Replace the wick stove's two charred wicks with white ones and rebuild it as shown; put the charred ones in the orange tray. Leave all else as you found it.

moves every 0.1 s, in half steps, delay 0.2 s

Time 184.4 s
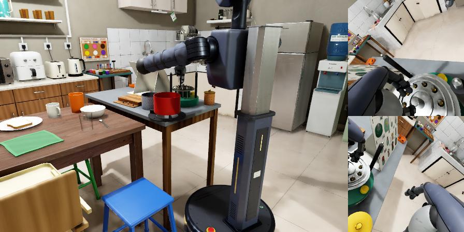C518 R568553670500600500438500579095t515492624i524602626m507601625r490540566l478539560e664506657 L510563659499600504511504401030t515477624i524433625m506432625r490458558l478459552e457529574

R484576459500486500500 L401500498498478499500m501499500r500500504l500500502e477492462
R485568465499488502500 L407520486498478499500r500500502e477502455
R489552474499490502500 L415534472500480500500r500500502l501500502
R493534480500494500500 L425542459500480500500r500500502
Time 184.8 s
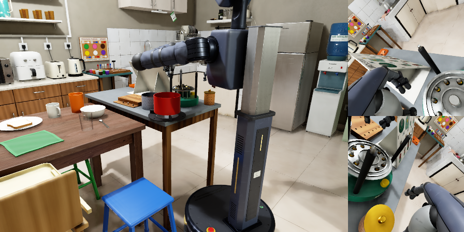C518 R564570660500600500430500572095t515492624i524602626m507601625r490540566l478539560e660512659 L489560660500600502526502403036t515479624i524428625m506428625r490459563l478460556e452526566

R495516488 L433548447498480499500r500500502l500500502
L439552437498480499500r500501501
L448552428497482501500r500501501
L456548426497484501500l501501501
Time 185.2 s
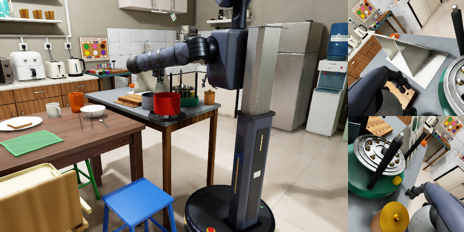C518 R562577657500600500427500569095t515492624i524602626m507601625r490540566l478539560e658515659 L472570650500600501540501408036t515479624i524428625m507428625r490459565l478460558e448530551

L468538437500488500500e489494437
L479524454500492500500e493492455
L490512476
L498504495498498499500
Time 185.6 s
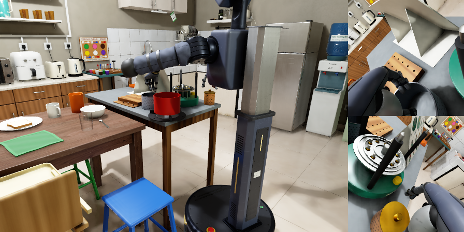C518 R562577657500600500428500569095t515492624i524602626m507601625r490540566l478539560e658515659 L464579635500600501550501413036t515479624i524428625m507428625r490460566l479461559e445530537

hold
hold
hold
hold
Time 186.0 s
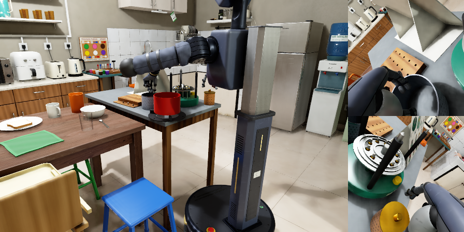C518 R562577657500600500428500569095t515492624i524602626m507601625r490540566l478539560e658515659 L463580634500600500551500414036t515479624i524428625m507428625r490460566l479461560e445530537

Lt500502500i500497500m500499500
L500500500t500515501i500482499m500490500r500501505l500500501
Lt499534498i499465495m499474498r498491529l500500515
Lt500547488i497451484m498458491r495455548l497480540
Lt499542482i497464486m498454485r495421537l492439540
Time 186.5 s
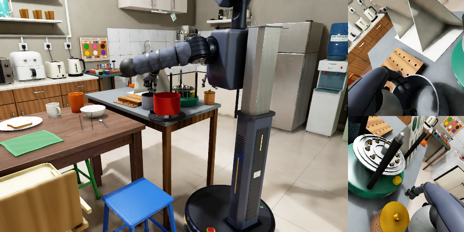C518 R562577657500600500428500569095t515492624i524602626m507601625r490540566l478539560e658515659 L463580634500600500551500414063t514493625i524411625m507418625r490461574l479462563e445530537

Lt498527484i498476486m498469487r497420511l488417511
Lt501511491m499484491r502453494l493435489
Lt501504496m499493495r503482493l498468480
Lr502492495l501490490
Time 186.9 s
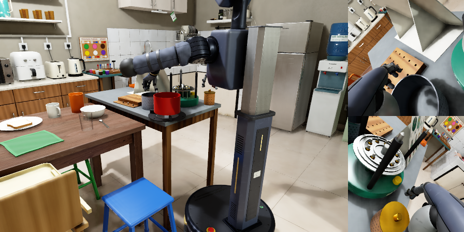C518 R562577657500600500428500569095t515492624i524602626m507601625r490540566l478539560e658515659 L463580634500600500551500414096t513534609i521373609m504374612r485382612l469394600e445530537

R502508501500498500500 L500508500l500495494
R503522499 L498524499r500496497
R503536499 L498534499501500503500l500499499
R502544501 L498532499
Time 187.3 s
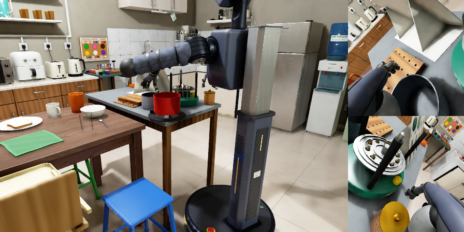C518 R562578657500600500427500568095t515492624i524602626m507601625r490540566l478539560e659516659 L463581634500600500551500414096t515536607i521371607m504370608r487370605l469375584e445531537

R500544500 L500522500
R500534500 L500510500
R500522500
hold
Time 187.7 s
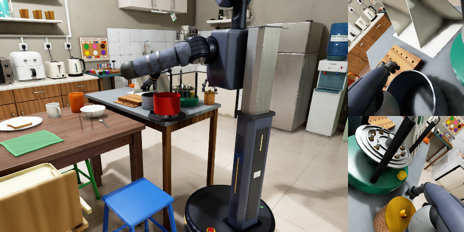C518 R563587657500600500427500568095t515492624i524602626m507601625r490540566l478539560e658520659 L463587634499600500551500414096t515536607i521371607m504370608r487370605l469375583e446533537

hold
hold
hold
Rt500504500i500498500m500496500 Lt500497503i500504504m500504504r500504504l501504505
Rt500505500i500497500m500495500 Lt500495504i500505504m500505504l502504505
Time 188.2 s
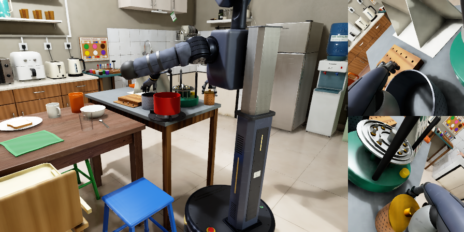C518 R563589657500600500427500568094t515492624i524601626m507601625r490540566l478539560e658521659 L463587634499600500551501414096t515536607i521371607m504370608r487370605l469375583e446533537

Rm500495500 Lt500496504i500504504m500506504r500505504l502504505
Rt500504500i500497499m500495500 Lt500496503i500505504m500506504r500505504l502505505
Rt500505500i500497500m500495500 Lt500498502m500505504r500505504l501505505
Rt500505500i500496500m500495500 Lt500497502i500505504m500504504r500505504l501504504
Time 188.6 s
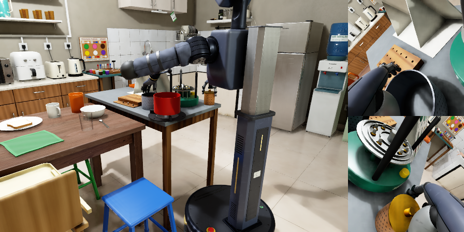C518 R563589657500600500427500568085t515497624i523598626m507596625r490540566l478539560e658521659 L463587634499600500551501414096t515532611i521375612m504376613r487375609l471380589e446533537

Rt500505500i500495500m500495500 Lt500497502i500504504m500504504r500505504l500503503
Rt500505500m500495500 Lt500497502i500504504m500505504r500505504l500504504
Rt500501500i500496500m500495500 Lt500497502i500502501m500500499r500505504l500505504
Rt500503500i500499500m500499500 Lt501500500i500504501m500502500r500505503l500504504
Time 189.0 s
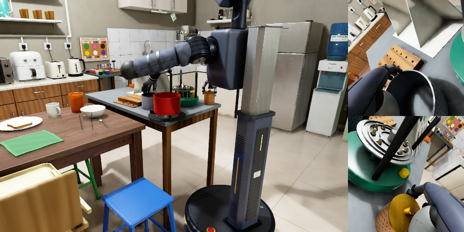C518 R563589657500600500427500568074t515502624i523592625m507590625r490540566l478539560e658521659 L463587634499600500551501414096t515529613i521380616m504380618r487381614l472385594e446533536

Rt500510501i500497501m500496500r500500499l501501498 Lt500495503i500506502m500503500
Rt501517500i500494500m500494499r500500497 Lt500490505i500508503m500506502
R501498498t501519500i500492501m500492499l501501497 Lt499488506r500503501
R500490500m500491499r500500497 L500490500t499488506i499510505m500507503l500501501
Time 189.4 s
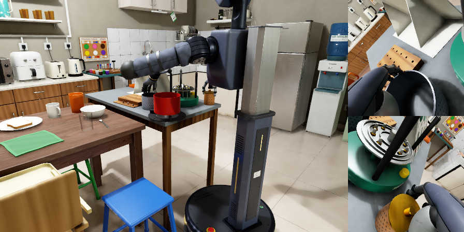C518 R563589657500600500427500568072t515504625i524591626m507589625r490540565l479540558e658521659 L463587634499600500551501414096t515527615i521382616m504381617r487384617l472390599e446533536

R499478502t500518499i499492500m500490499r500500497l501500498 L500480500t499489505
R500466500l500500498 L500468500m500508503
R501460498r500500497l500500498 L500460500
R501464498 L500462500t497491503
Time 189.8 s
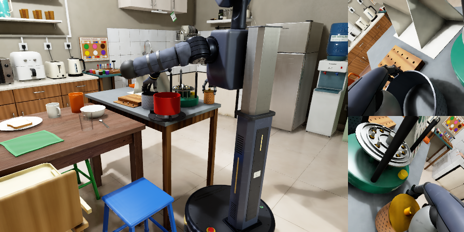C518 R563585657500600500427500568070t515505625i524590625m507589625r490540561l479540556e658519659 L463584634499600500551500414096t516525616i521381617m504381618r487385617l472391599e446532536

R500474500r500501497l500501498 L501472498
R500486500 L500484500
Lt496492503i500512505r501504502
Rt501517500r500501498l500501498 Lt495493502m501509503
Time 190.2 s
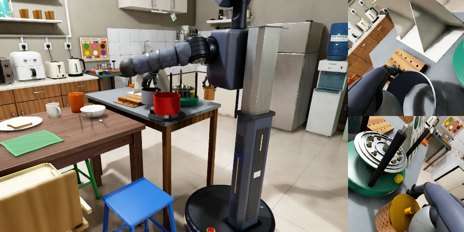C518 R563579657500600500427500568070t515505624i524590625m507589625r490541558l478541553e659516659 L462578633499600500551501414096t516524617i521381616m503380618r487384617l472391599e445530536

hold
R499496502 Li500512505r501506502
R491482509r499501499
R479464518e484478509
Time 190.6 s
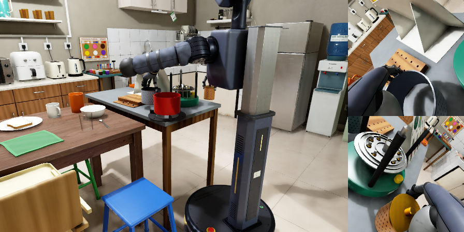C518 R563579657500600500427500568070t515505625i524590625m507589625r490541557l478542551e659516659 L462577634499600500551501414096t515524617i521381617m504380618r487384617l472391599e445530537

R467444527e474468513
R457428533503500499500e465462517 Lt496494502
R450422532e455460516
R445420529e450458516
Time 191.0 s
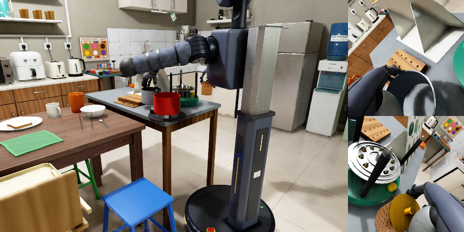C518 R556568663500600501427500568070t515505625i524590625m507589625r490542556l478542551e653510662 L463578634499600500551501414096t515524617i522381617m504380618r487384617l472391599e445530537

R441424525 Lt496495501r501507502
R435432519
R425448507503500499500
R419466494
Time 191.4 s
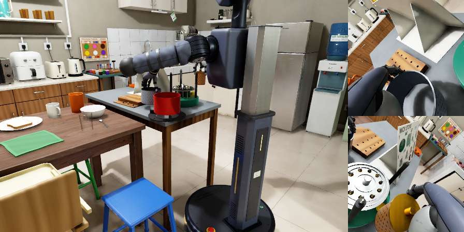C518 R543551669501600501427500568070t515505625i524590625m507589625r490542556l478542551e641502665 L463578634499600500551501414096t515524617i522381617m504380618r488384617l472391599e445529537

R415486476503500499500
R415506463
R425526454
R439542453502500501500
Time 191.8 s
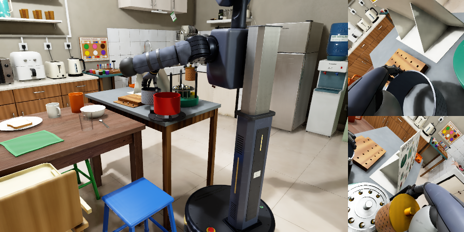C518 R524548664502600502427500568070t515505625i524590625m507589625r490542556l478542551e620499666 L462578634499600500551501414096t515524617i522381617m504380618r488384617l472391599e445529537

R463544468
R485536485
R497520496500500500500
hold
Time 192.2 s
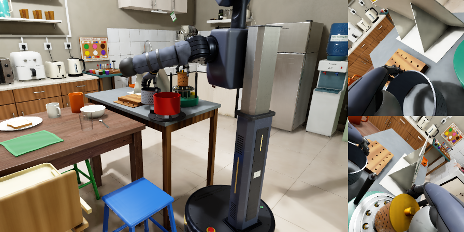C518 R514557657502600503427499568070t515505625i524590625m507589625r490542556l478542551e609503666 L462578634499600500551501414096t515524617i522381617m504380618r488384617l472391599e445529537

hold
R501498498
hold
R503506499
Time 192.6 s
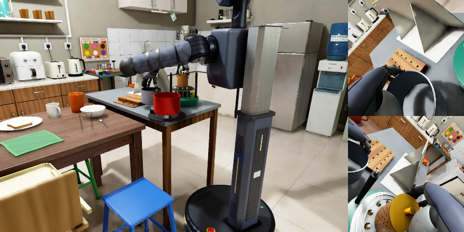C518 R514558657502600503427499568070t515505625i524590625m507589625r490542556l478542551e609504665 L462578634499600500551501414096t515524617i522381617m504380618r488384617l472391599e445529537

R501514498 Lt497495501i500513505m500510503r501508503
R501514498
R501512498
hold
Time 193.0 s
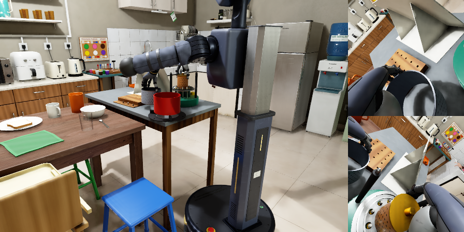C518 R515560657502600503427499568070t515505625i524590625m507589625r490542556l478542551e609505666 L462578634499600500551501414096t516524617i522381617m504380618r488385617l472391599e445529536

hold
hold
hold
R500502500t501509500i499496500m500495499 L502478501
Rt501500500i500500501m500499500 L504452502t494495501r502508503
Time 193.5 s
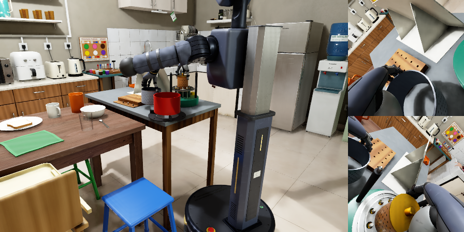C518 R515560657502600503427499568070t515505625i524590625m507589625r490542556l478542551e609505666 L462577633499600500551501414096t517524617i522381617m504380618r488385617l472391599e445529536

R500500500t500498500i500502500m500502500 L504424502
R500498500t500497500i500503500m500503500 L506408501
Rt500497500i500503499m500504500 L505398503
R502494501t500493500i500507500m500508500r500499502l500499501 L505394503
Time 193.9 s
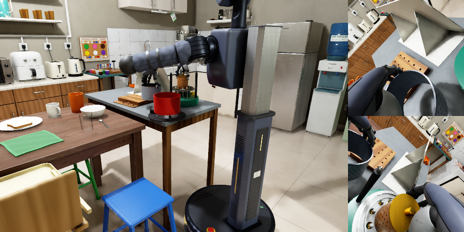C518 R514560657502600503427500568075t515502624i524592625m507591625r490542556l478542551e608505666 L463562634499600500551501414096t516524617i522381617m504380618r488384617l472391599e444525538

R502480501t500492500i500508500m500509500r501497503l500500503 L504392502e496458523
R500464500t500493500r500499506l501498505e501474498 L506394501e497454526
R502446501l501499503 L513400505e500460530
R507434508r500500503l501497504 L524412511e504466539
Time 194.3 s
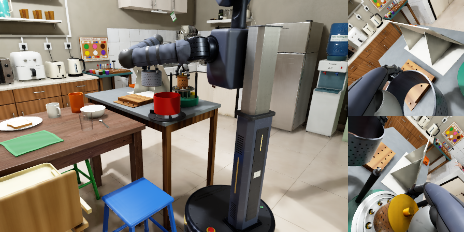C518 R515558657502600503427499568090t515494624i524600625m507599625r490540558l478541553e609502665 L464542634499600500551501414096t516524617i522381617m504380618r488385617l472391599e444516543

R520438527500502500500r500500502 L548430521501500498500e513468560
R531450547r500500502l501499503e521486500 L573446533e520470572
R541462563497502501500r500500502e553488504 L587458541
R549472573497504501500r500500502e560492503 L592468544
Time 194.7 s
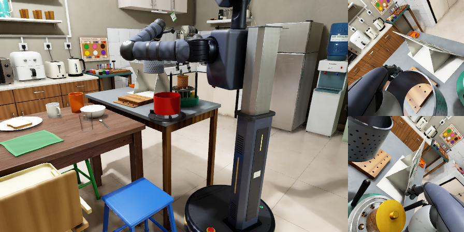C518 R518543662502600503428499569094t515492624i524601625m507601625r490540563l479538558e614496665 L474523639500600501551501414096t516524617i522381617m504380618r488385617l472391599e446509556

R551480574499504502500r500500502e556498501 L595484543501500498500
R549490573499504502500l500500501e555504500 L595500543
R546504573500504500500e550514500 L593516542501502498500e542476564
R548514574500504500500e546518500 L590528540e543480558
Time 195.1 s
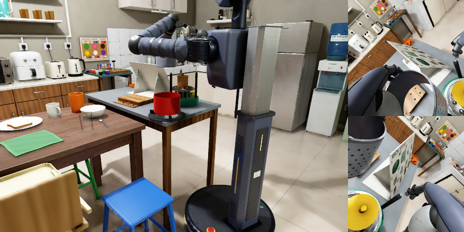C518 R529539679501600502430500571094t515492624i524601625m507601625r490540566l479539559e627496666 L495519648501600501551500414096t516524617i522381617m504380618r488384617l472391599e455504574

R548520574499504502500 L583540536501500498500e543500555
R548522574499504502500 L570554531i500514506m501510503r501509503e535516544
R549522573500504500500 L542574519501500498500
R546518571500504500500 L517588507
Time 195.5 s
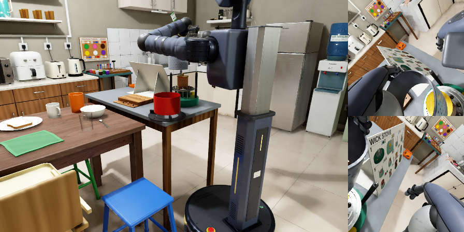C518 R540543695500600501432500573094t515492624i524601625m507601625r490540566l479539560e636500666 L513528657502600501551500414096t516524617i522381617m504380618r488385617l472391599e464503586

R540516565500504500500 L503594499
R537516557500504500500 L498590499
R531512544 L500570500
R522508530499502502500 L501546498
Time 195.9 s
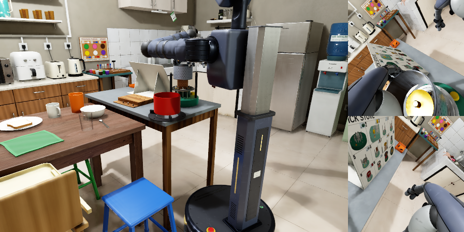C518 R548546709501600500433500575094t515492624i524601625m507601625r490540566l479539560e641503665 L516546658502600501551500414096t516524617i522381617m505380618r488385617l472391599e464515586

R510504515 L501522498
hold
hold
hold
